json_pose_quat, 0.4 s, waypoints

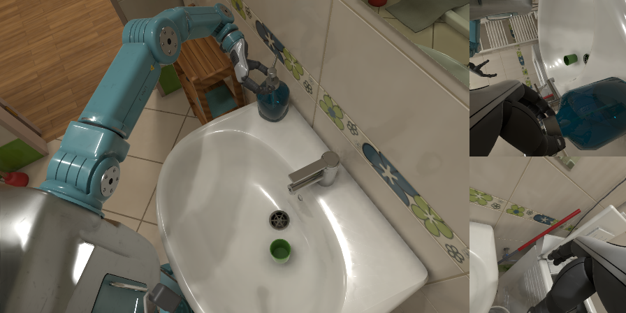R 433 32 1245, 0 0 -100, 100 0 0, 96, tips 15 -12 123, 21 106 124, 4 106 125. L 275 683 1007, 86 4 -52, -6 100 -2, 31, tips 15 -22 124, 22 -67 125, 4 -68 125. Camera 440 112 1712, -24 41 -88, 95 29 -13
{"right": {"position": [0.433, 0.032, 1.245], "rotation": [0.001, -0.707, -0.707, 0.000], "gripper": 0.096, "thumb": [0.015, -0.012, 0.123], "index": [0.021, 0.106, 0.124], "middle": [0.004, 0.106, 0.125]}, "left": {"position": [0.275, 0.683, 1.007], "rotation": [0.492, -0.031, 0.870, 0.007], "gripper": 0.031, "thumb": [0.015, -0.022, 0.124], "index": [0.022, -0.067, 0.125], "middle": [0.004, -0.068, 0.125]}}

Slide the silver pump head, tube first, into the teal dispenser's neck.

{"right": {"position": [0.433, 0.033, 1.245]}, "left": {"position": [0.273, 0.684, 1.015], "rotation": [0.489, -0.029, 0.872, 0.008], "gripper": 0.017, "thumb": [0.020, -0.052, 0.115], "index": [0.021, -0.048, 0.119], "middle": [0.004, -0.059, 0.122]}}
